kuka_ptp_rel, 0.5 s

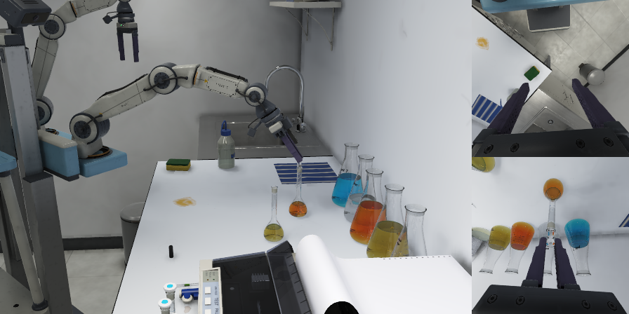R joints 59 53 52 0 40 0, 644 -798 202, 29 -49 -82, 86 51 0, 14. L joints -33 11 64 0 106 33, 585 -17 466, 0 0 -100, 0 100 0, 80. Torso joints 779. Camera -546 -1589 684, 71 63 -32, 66 -75 -1

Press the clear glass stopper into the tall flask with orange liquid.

R: PTP_REL {A1 0.00, A2 -0.90, A3 -2.42, A4 0.00, A5 3.32, A6 0.01}
R: GRIP(0.0)
